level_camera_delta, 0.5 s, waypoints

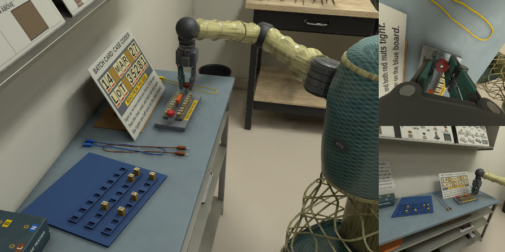R -3 863 1730, 0 100 0, 98 0 -20, 25. Base. Camera 939, 0 52 85, 100 -1 0

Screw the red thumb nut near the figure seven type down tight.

R500500501500507500514 B500500500
